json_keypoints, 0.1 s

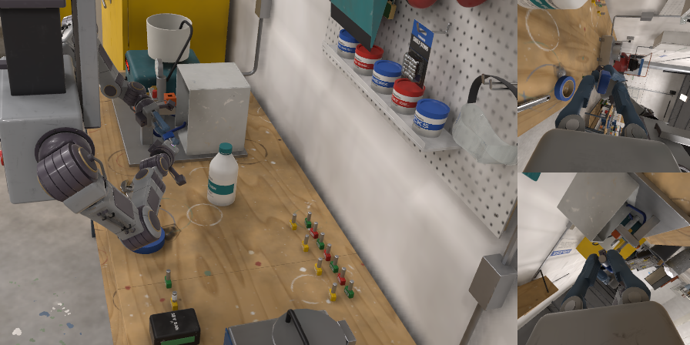R 351 250 213, 47 87 -17, -53 12 -84, 10. L 339 303 228, 38 -88 -27, -11 -33 94, 27. Camera 16 -1242 1176, 32 76 -56, 94 -31 11
{"right": {"points": [295.3, 145.7, 234.0, 359.4, 247.9, 225.5, 343.6, 251.5, 200.8]}, "left": {"points": [293.6, 409.5, 260.9, 336.4, 295.5, 249.9, 341.4, 311.0, 206.4]}}

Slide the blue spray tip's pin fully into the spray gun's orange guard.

{"right": {"points": [295.3, 145.8, 234.3, 356.9, 248.6, 222.0, 346.0, 251.0, 205.0]}, "left": {"points": [296.8, 400.4, 258.4, 339.8, 286.6, 246.9, 344.9, 302.4, 203.5]}}
